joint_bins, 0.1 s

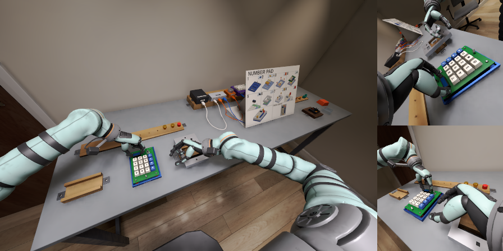R joints 19 62 -21 134 77 -43 72, 405 -118 72, -14 81 -57, 99 17 0, 18, tips 13 18 105, 13 61 106, 5 37 62. L joints 72 37 -54 86 119 -82 -10, 500 12 37, -14 0 -99, 0 100 0, 18, tips 13 -19 105, 13 -60 105, 6 -37 53. Torso joints 189. Base. Camera 175 -37 490, 62 -33 -71, -40 -91 8

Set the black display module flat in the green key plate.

128 128 128 128 128 128 128 57 128 128 128 128 128 128 128 128 128 128 128 128 128 128 128 128 70 128 130 128 128 126 128 128 128 128 128 128 128 128
